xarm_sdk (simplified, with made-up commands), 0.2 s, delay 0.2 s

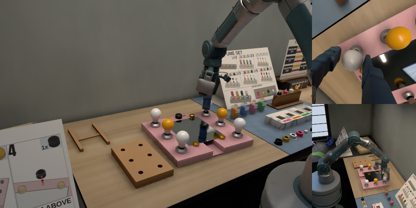R 621 -61 83, 0 1 -100, -76 65 0, 54. Base. Camera -196 572 514, 83 -40 -39, -42 -91 4
arm.set_servo_cartesian([620.5, -60.5, 83.1, 179.8, 0.5, -130.7])
arm.set_gripper_position(508)
base.move(0.0, 0.0, 0.0)

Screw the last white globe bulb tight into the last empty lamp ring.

arm.set_servo_cartesian([614.9, -84.1, 83.5, 180.2, 0.0, -74.5])
base.move(-0.1, 0.0, 0.0)
